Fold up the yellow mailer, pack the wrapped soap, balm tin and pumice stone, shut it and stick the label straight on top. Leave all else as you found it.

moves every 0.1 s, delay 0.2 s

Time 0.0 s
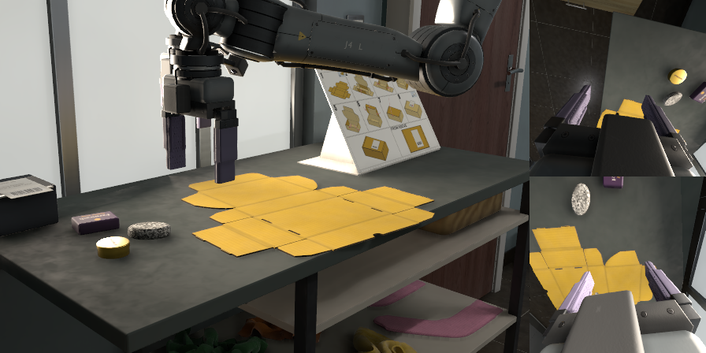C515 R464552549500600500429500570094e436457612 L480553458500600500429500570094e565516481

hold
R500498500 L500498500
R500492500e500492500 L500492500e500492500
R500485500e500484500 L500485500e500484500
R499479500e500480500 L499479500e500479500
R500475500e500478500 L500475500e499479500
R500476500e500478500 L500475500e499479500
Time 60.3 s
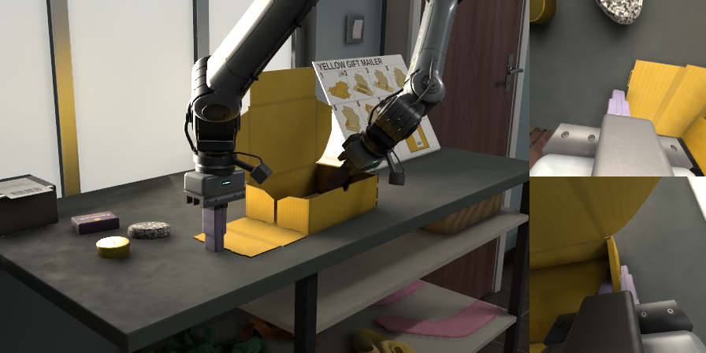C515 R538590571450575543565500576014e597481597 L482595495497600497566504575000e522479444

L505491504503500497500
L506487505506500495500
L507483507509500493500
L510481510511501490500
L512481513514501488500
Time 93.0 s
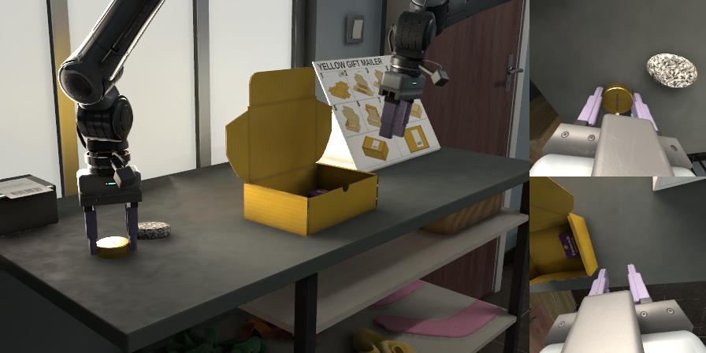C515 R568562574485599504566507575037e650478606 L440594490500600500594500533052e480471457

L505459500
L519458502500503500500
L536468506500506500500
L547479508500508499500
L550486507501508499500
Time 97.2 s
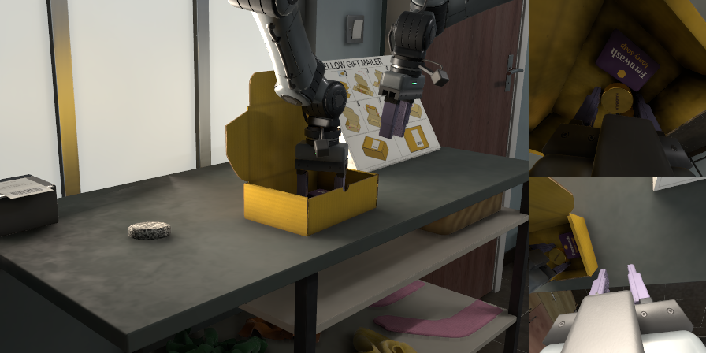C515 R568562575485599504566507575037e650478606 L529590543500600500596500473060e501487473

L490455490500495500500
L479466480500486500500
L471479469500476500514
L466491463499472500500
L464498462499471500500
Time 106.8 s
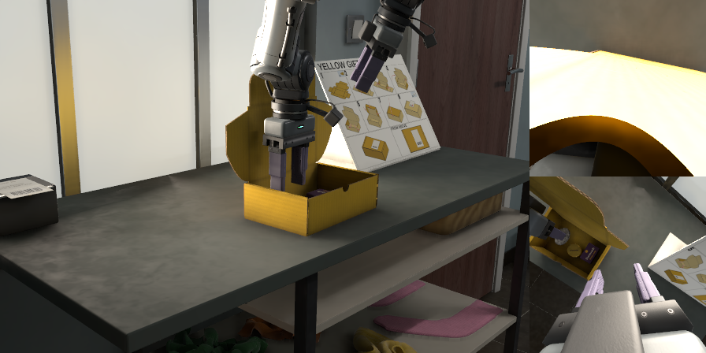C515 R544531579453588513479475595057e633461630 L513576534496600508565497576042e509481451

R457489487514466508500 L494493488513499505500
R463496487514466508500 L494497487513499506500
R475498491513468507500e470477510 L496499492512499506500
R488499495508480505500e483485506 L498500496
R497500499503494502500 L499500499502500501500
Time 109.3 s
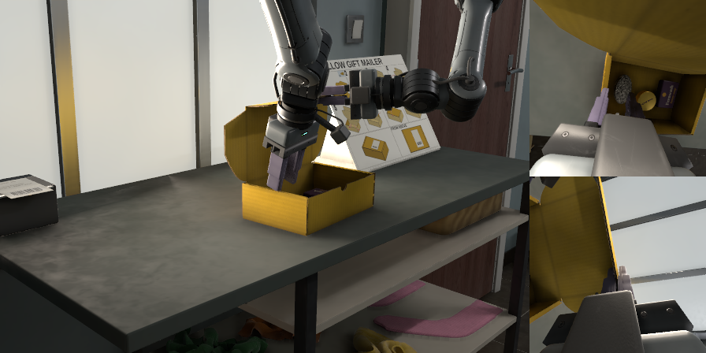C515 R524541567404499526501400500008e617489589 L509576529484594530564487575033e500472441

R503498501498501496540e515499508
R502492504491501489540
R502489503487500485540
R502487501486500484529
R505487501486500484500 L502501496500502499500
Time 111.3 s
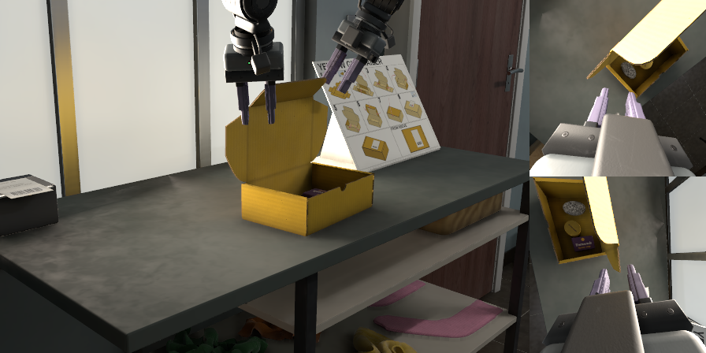C515 R537539584457590494427469561035e624454636 L497544519508594532599495488034e464434439

R498505503487502481500 L475497523499536503500
R500501500495501492500 L484500516499535503500
L494502507500523502500
L498501503500508501500
hold
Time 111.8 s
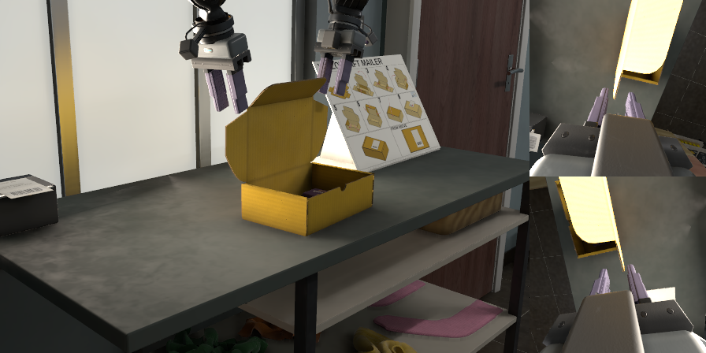C515 R536542586481596478424500565035e611452636 L487542528519595523577500436034e462440447

R499500499
hold
hold
R497509499501500502500 L500509496501498501500
R494518499502500503480 L500518493502495503480
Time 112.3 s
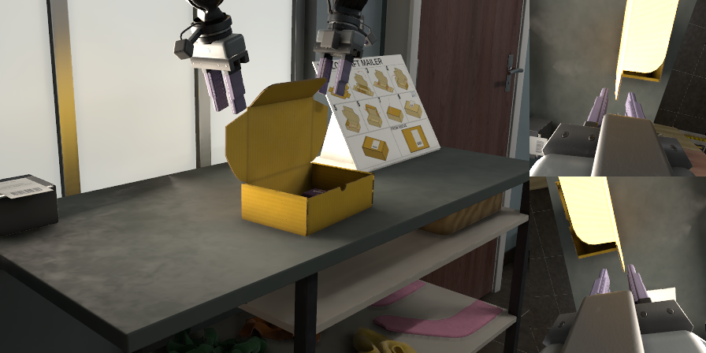C515 R536542585481596478424500565035e610452636 L486542528519596522576500435034e462441447

R496522498 L500522494502496502500
R498520500501499501466 L499520499501499501466
R500513501 L500512501
L500504500
hold
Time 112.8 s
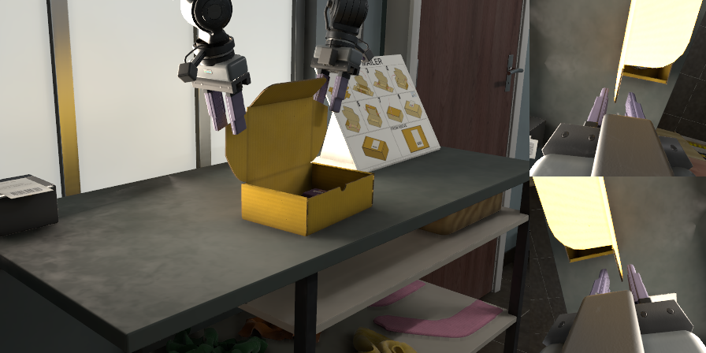C515 R534551585479596480424497564021e610457632 L486551526516596525579503438024e464444446

L500500500
hold
hold
Re507510494
Re515522486
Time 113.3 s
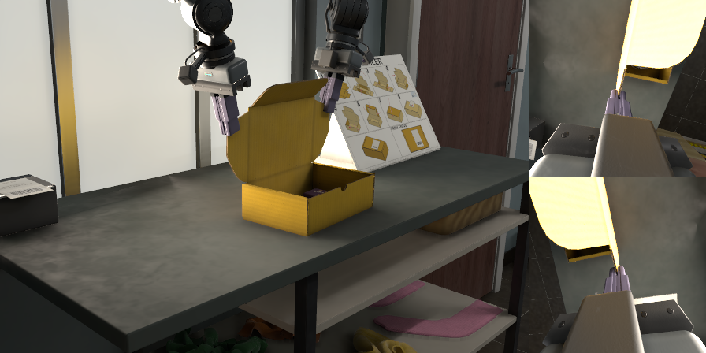C515 R534552585479596480424497564002e610457632 L486551526515596525579503438002e464445446

R500500499e518526481
Re516525479
Re515525477
Re513524476
Re511523474
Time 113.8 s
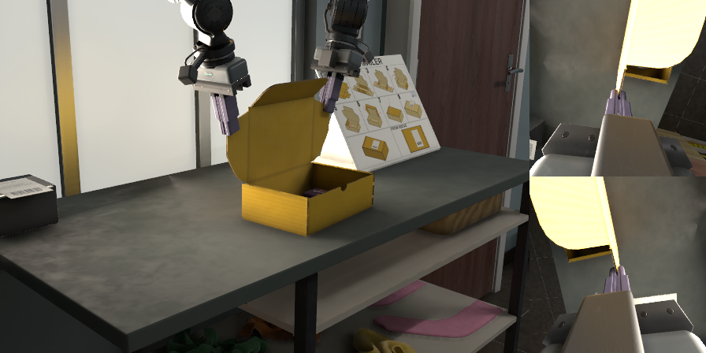C515 R534551585479596480424497564002e618470622 L486551526515596525579503438002e464444446

Re509522472
Re508521470
Re506520469
Re504519467
Re501517466
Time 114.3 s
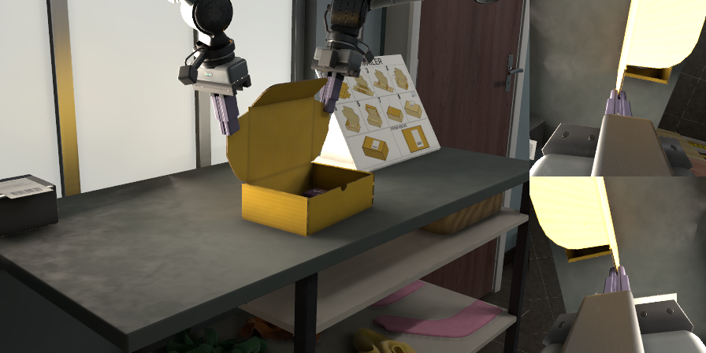C515 R534551585479596480424497564002e623482607 L486551526515596525579503438002e465444446

Re499515465
R499500500e497514464
Re495512463
Re493510462
Re491508462
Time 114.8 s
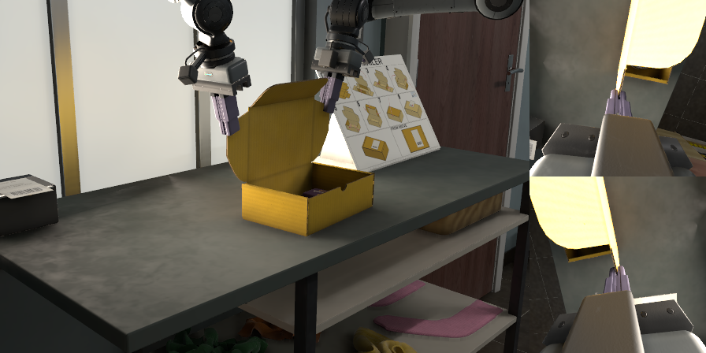C515 R534552585479596480424497564002e622490588 L486551526515596525579503438002e465444446

Re489506463
Re488504464
Re488502464
Re489500466
Re491498469
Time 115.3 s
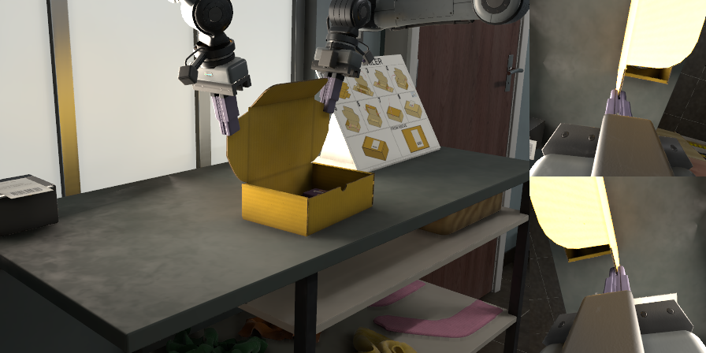C515 R534552585479596480424497564002e616493567 L486551526515596525579503438002e464445446

R500499499500503500500e498498474 L501500500500497500500
R503500496500513500500e517501484 L504500498501487500500
R506500493500525501500e539502494 L509500496501476500500
R508500488500535502500e561501513 L515501494502465500500
R507500484500541503500e570496538 L518502494503460500500
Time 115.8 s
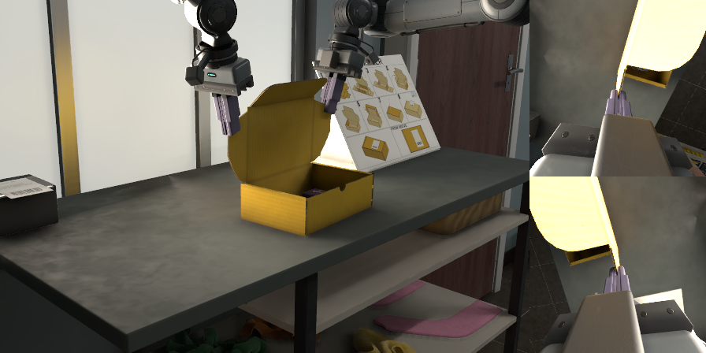C515 R536552584475595484438497578002e622493555 L488551525510595528589504455002e466444443

R506501482500538504500e559491552 L519502497504462501500
R505502482501533505500e538488557 L517503499505467501500
R503503482501531505500e518488557 L516503500505469501500
R502503482500531506500e499491547 L516503502505469501500
R500503484499531506500e485496531 L516503504506469501500
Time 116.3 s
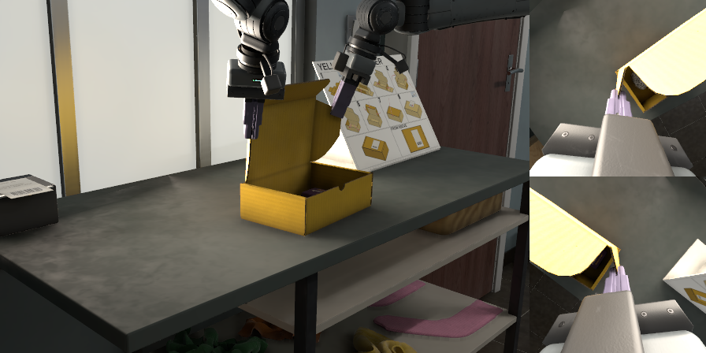C515 R539552575464593507503494600002e647488582 L497552523486593534597506523002e477449435

R499503483499531506500e473500520 L516504504507469501500
R498504484499531507500 L515504505508469501500
R499506484501528510500 L515506504509472503500
R502508486504521512500 L514509500511480507500
R506512488508512515500 L514513496513488511500
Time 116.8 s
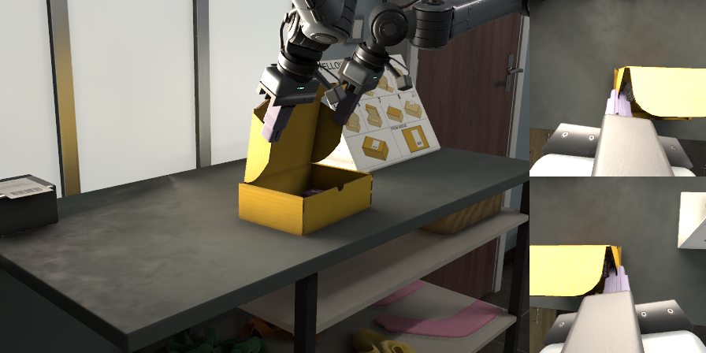C515 R539555566462588529559499581002e632488592 L505554525464588532567501574002e503468435

R510516489512505517500 L513517492515495515500
R513519490515501519500e509508466 L513520489515499518500
R512521491517499520500e517508453 L512522489515501520500
R511521493517498519500e513506447 L510521491515501520500
R509519495516499516500e503502449 L507519494513501518500e544516525
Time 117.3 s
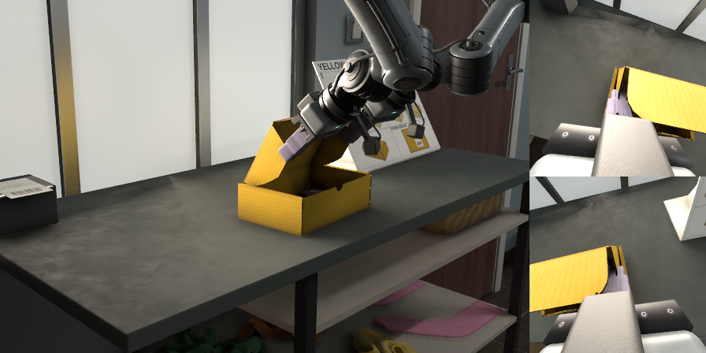C515 R544563561440561551566503575002e631492575 L512564521438561549560497580002e523476439

R506516497513499513500e493500451 L504516496510501515500e545513526
R504510497507499508500 L503509496506500509500
hold
L499500501500500500500
hold
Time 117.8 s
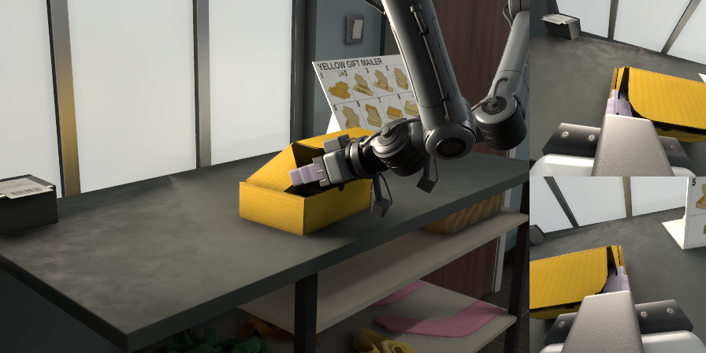C515 R547570559429538559564502577002e630492556 L515570518428537558562499578002e540482449

L500500500500500500524
hold
hold
hold
hold
hold
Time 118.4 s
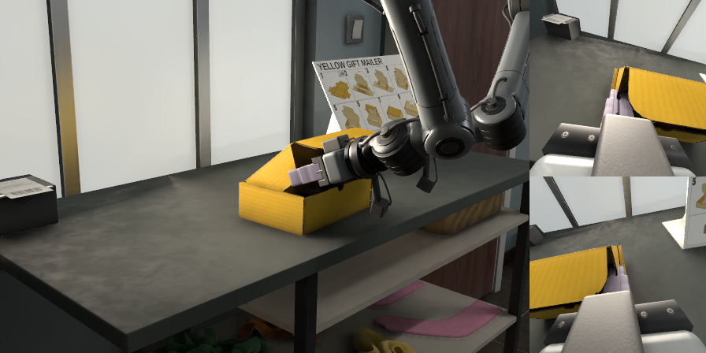C515 R547570559429538559564501577002e630492557 L515570519428538558562499578026e540482449

L500499499
L502496498500501500500
L504492494500503500500e499493487
L503489485e503486478
L498487476e504482474
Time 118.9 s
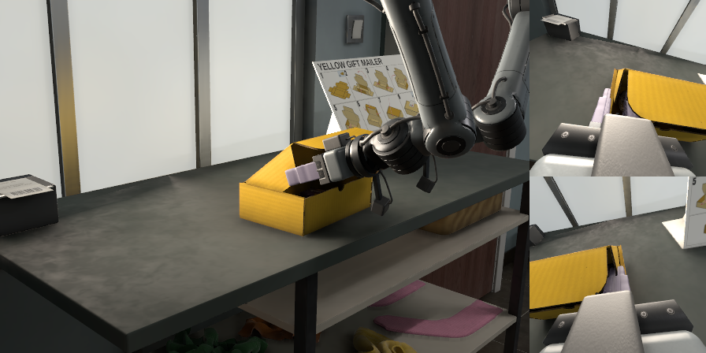C515 R547570559429538559564501577002e630492557 L516568517429538560564499577026e539480446

L487487476e494483476
L475489480500501499540
R499500500 L470492484498502492540
L470494488495504485540
L472496499493505480540
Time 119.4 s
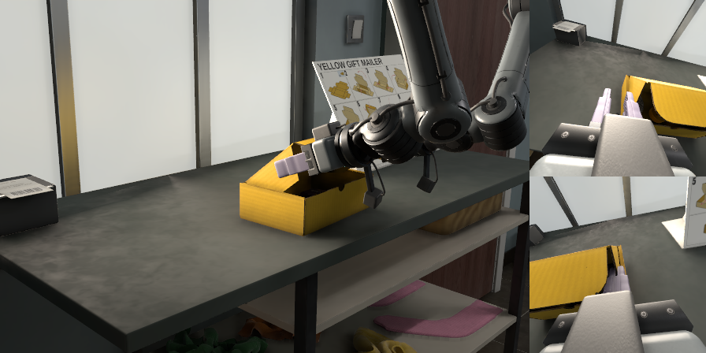C515 R547570559429539559564501577002e630492557 L505562505434545561566495575040e531470432

L476498513493506477530
L483500524493507476500
L489501530492507476500
L494502533492507476500
L497503534492507476500
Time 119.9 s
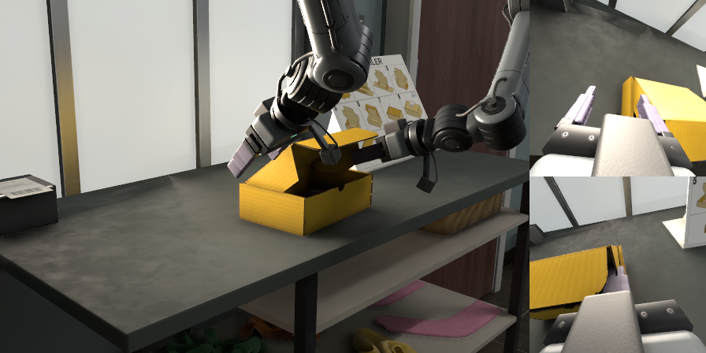C515 R547570559429539559564502577002e630492557 L495562514464573559568477570077e499456426

L502505534492507475500
L509508532492507475500
L516512529492506475500
L522514526492506477500
L519512520495504484500
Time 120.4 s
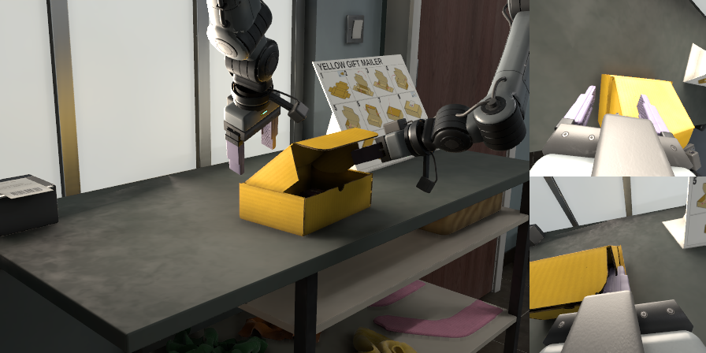C515 R547570559429539559564501577002e630492557 L498565531509587548561457566077e482458438

L513508514498502492500
L507509506499501497500
L503510503
L501509501
L501507501
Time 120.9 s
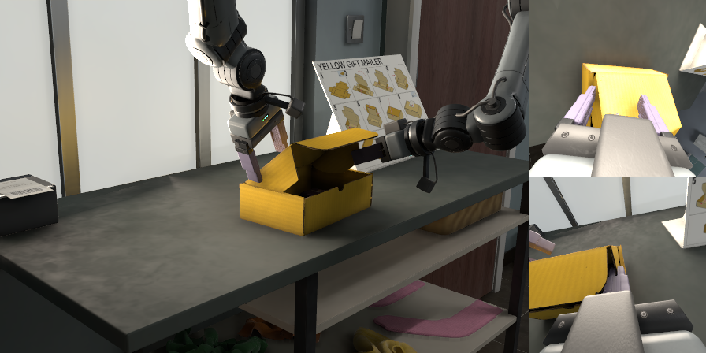C515 R547570559429539559564501577002e630492556 L504571537524587543557452566077e483466446

L501507501500500500500
R499499499501499501524 L501507501499500501500
L501507501
hold
hold
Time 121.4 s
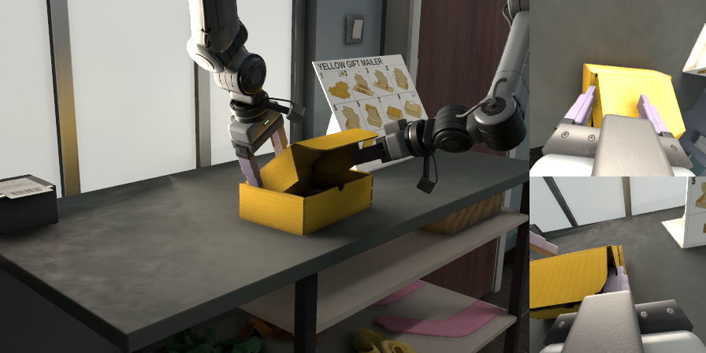C515 R547571559429538559564501577002e630492556 L504572538523588542557453567077e484467447

R501500501500500500500
R501500501
R502499500
R506495495500501500500
R513492489499503499500e515498490
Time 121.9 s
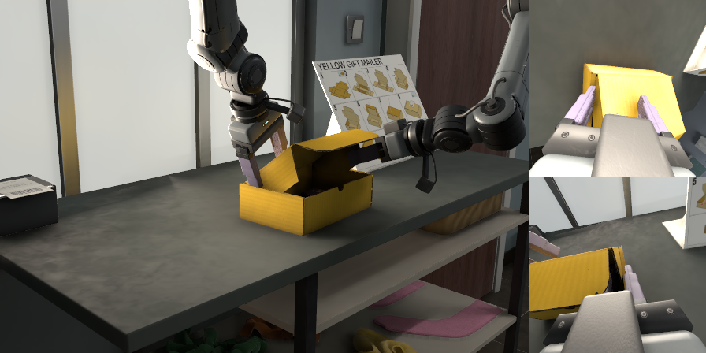C515 R547570558429538559564501577026e630492556 L504572538523588541557453567076e484467447

R524491476493502493500e535495492
R531492465486499487474e550491496
R523492460480498480500e546489493
R510491459476499474500
R498490462475499472500 Le499501502
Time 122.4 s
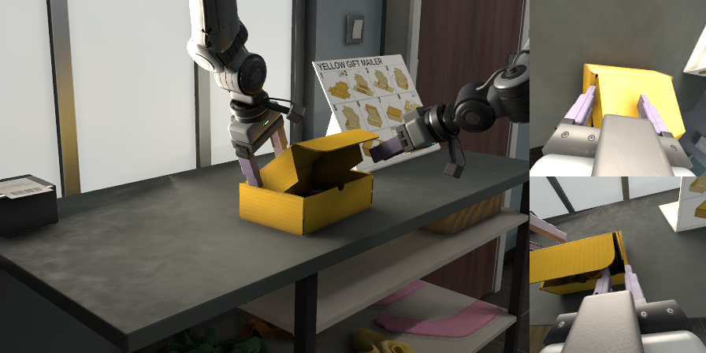C515 R559566544439562550565503576026e648489553 L504572538523588541557453567076e483467447

R491491468475499471500 L501506500500500501500
R486493476474499471500
R485495482474498472500e457506489 L501506500500501501500
R486496491475498475500e455507500 L501506500499501502500
R487497499478499480500 L501506500
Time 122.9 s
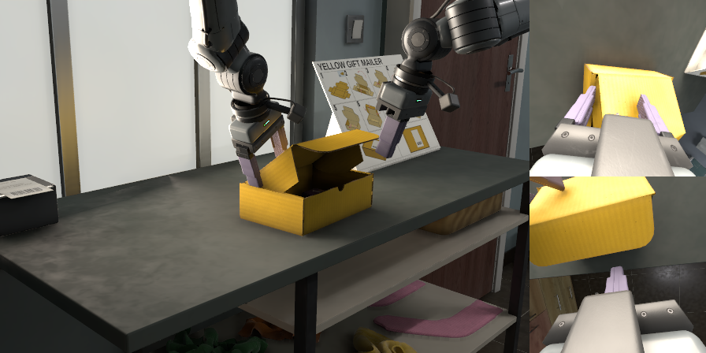C515 R553561527488599504565504576000e639489544 L504572538522589540558455568076e483467448

R493499502486500488500 L502506500
hold
R501500500
hold
R499500500
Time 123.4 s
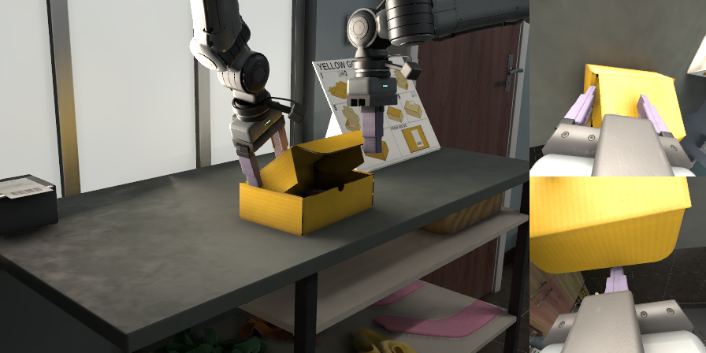C515 R551561528503599487565508575000e629490544 L504573538521590539559456568076e483467448

R494499499 L502507499
R488498500 L502508498
R489504502501500500500 L502508497
R495512503502500501500 L502509497
R496516503502501502500 L503509496500501500500
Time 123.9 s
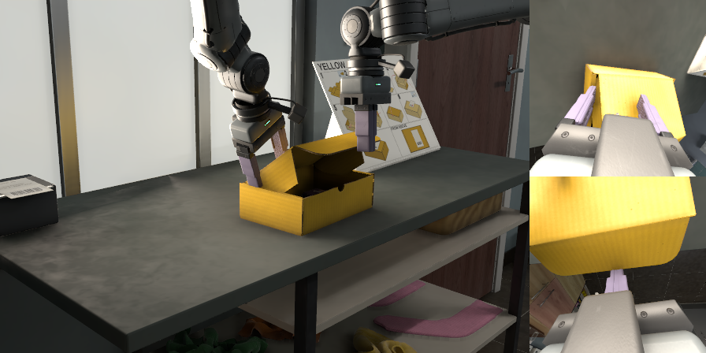C515 R547562528504599488566507575000e625490543 L504573538520589540558456568076e483467448

R496519503502501503500
R494519505502500503500
R493516507503500503500
R490513510503500504500e497500500
R488512511503500504500e497502506
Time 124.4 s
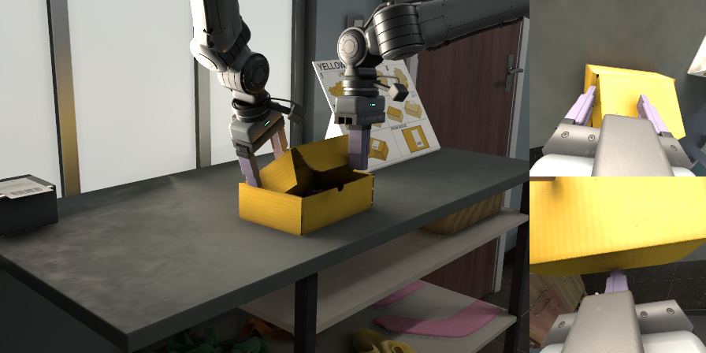C515 R543571530498600492566507575000e624488535 L504573538520590539559457568076e483467448

R487510513504501504500e494502506
R487508512503501503500e493502507
R492505508502500502500
hold
hold
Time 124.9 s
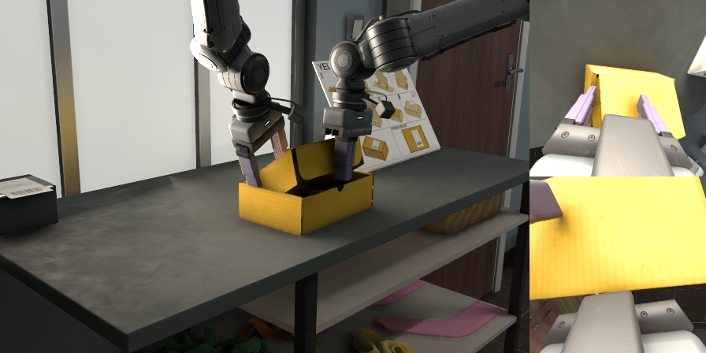C515 R537576536493600497566507575000e622489538 L504573538520590539559457568076e483467448

hold
R501500502501501504500 L504511498495501504500
R502500502503501508500 L504513499490501508500
R504500501504501508500 L504513499489501510500
R503499497505501508500 L504514498490501510500
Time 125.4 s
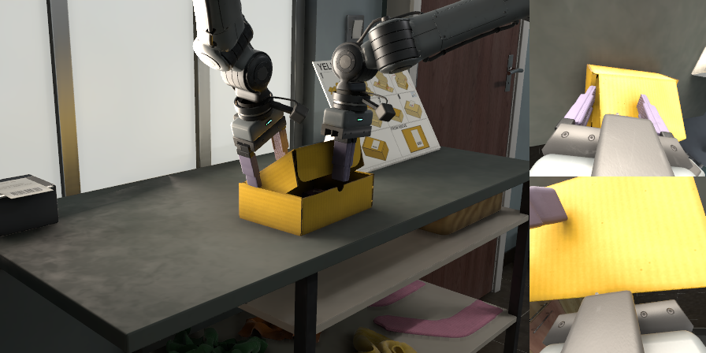C515 R538576536486599500566510575000e625488537 L504574538513594531562468572076e484469450

R505501495506501507500 L504513498491501508500
R509500496505501505540 L504512498491500507500
R524492503502500503540 L503512499491500507500
R541486510499500501540 L503512499491500507500
R543483522498500500540 L503512499492500507500
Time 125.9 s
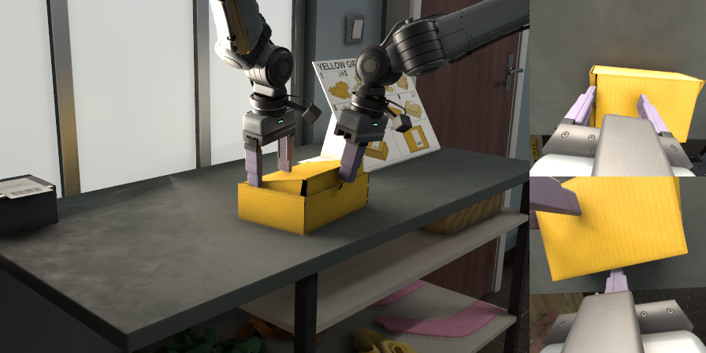C515 R543574535476597507566511575000e636487537 L504576539499599515566489575076e488476457

R534482534497500500540 L503511499493500507500
R529482541497500500540
R527482542498500500530 L502509498499500501500
R526482542498499500500
R525483541498499500500
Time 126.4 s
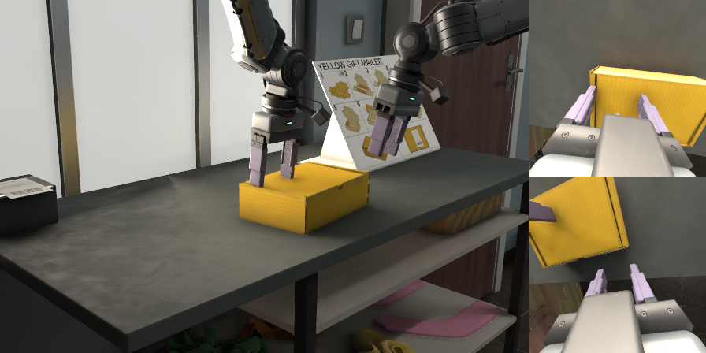C515 R561564554476597502566515574059e658483541 L505578539491599505566502575076e491479462

R520487532498500500500
R514491521498500500500
R508495511
hold
hold
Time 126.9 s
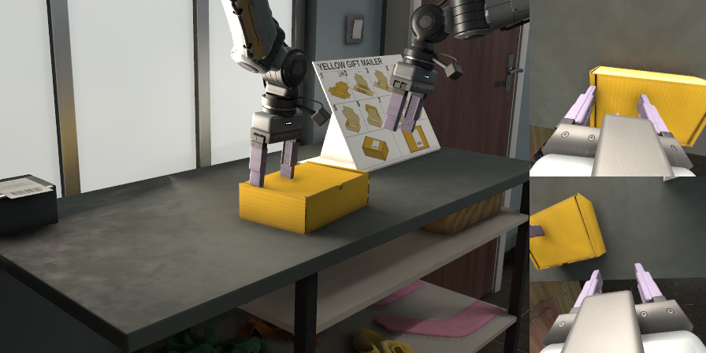C515 R571558569476597499565517574061e663478534 L505578539491599505566502575076e491479462

hold
L500486496
L496466494e502496487
L479462491499505506500
L463471486499512510500
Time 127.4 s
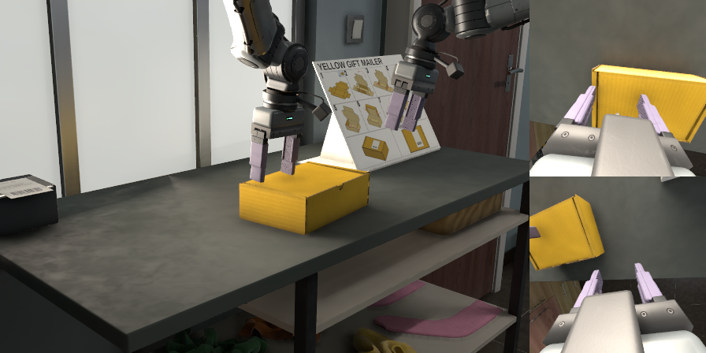C515 R571558569476597499565517574061e663478534 L505570538491599505566503575077e491479458

L455485481498517513500
L451496479498519515460
L449501479499520516460
L448502478499520516460
L449502478498520516500
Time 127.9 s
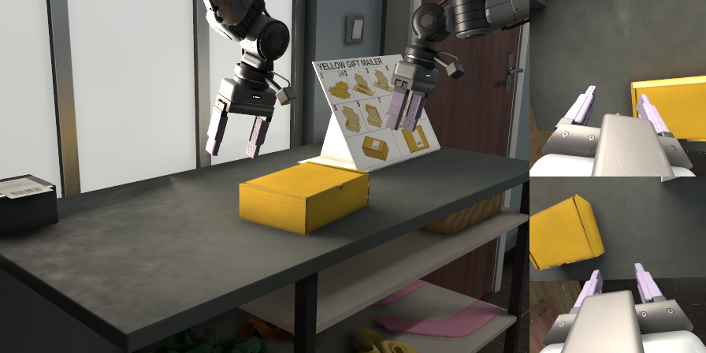C515 R571557569476597499565517574061e663478534 L481563528468594508583524551077e471461454

L450502479498520516470
L450502479499521516500
L450501480499521516500
L450501480498520516500
L451501481498520516500
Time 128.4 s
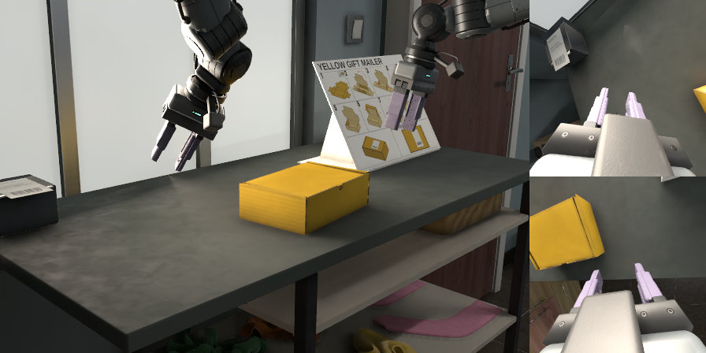C515 R571557569476597499565517574061e663478534 L453564515447582522585551516034e463448452

L452501481499521516500e499498500
L453501480499520516500e500501502
L452502481499520516500
L453504483498520516500
L456508489498519515500
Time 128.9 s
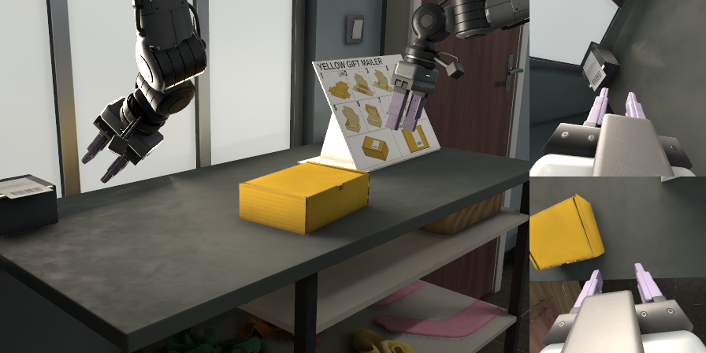C515 R571557569476597499565517574061e663477534 L425564505437565543565574483034e463448452

L458511497499518514500
L469514504499515512500
L482514509499511509500
L493510508499506505500
hold
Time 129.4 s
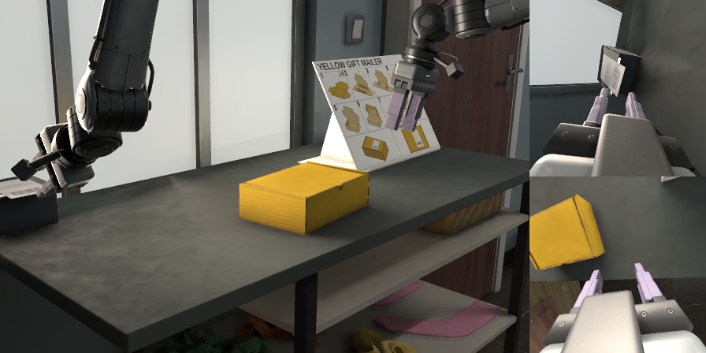C515 R571558569476597499565517574061e663478534 L406570504440551562537586465034e471464461

L498501499
hold
hold
L495509507500499500500
L489517514500498500500
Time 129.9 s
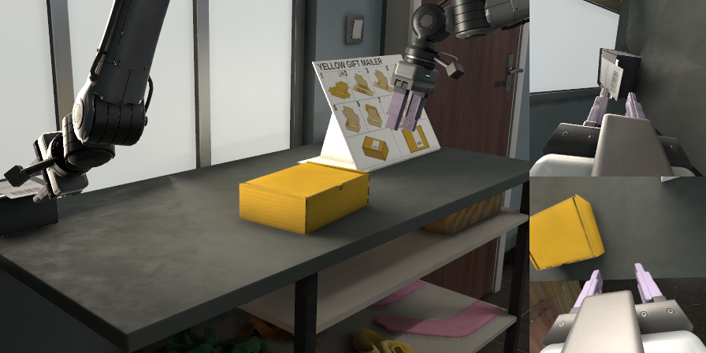C515 R571558569476597499565517574061e663478534 L406571505440550562535586464034e472466462

L486513519e521527528
L484504517500499500482e513517524
L485498511e503506515
L492497508500500500473e496499504
L495496504e492494498
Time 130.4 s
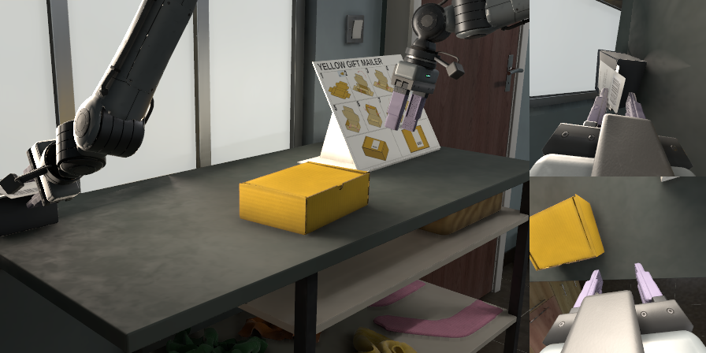C515 R571558569476597499565517574061e663478534 L398576513439550561536587465034e480477475

L496495503
L498497502
hold
hold
L500500501500500500495
